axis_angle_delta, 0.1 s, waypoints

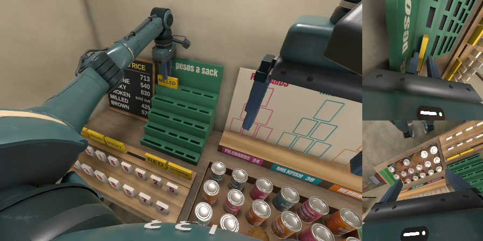R 288 3 471, 0 0 -100, 0 100 0, 110. L 597 461 287, 5 1 -100, -98 -17 -5, 22. Base. Head 34 43. Camera 98 47 624, 60 41 -68, 56 -83 0

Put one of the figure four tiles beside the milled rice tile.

right position: 0.0 0.0 0.0
left position: -2.0 0.1 2.5; rotation: -0.58 0.79 0.20 0.3; gripper: 2.8
base: 0.0 0.0 0.0
head: -0.7 -0.8
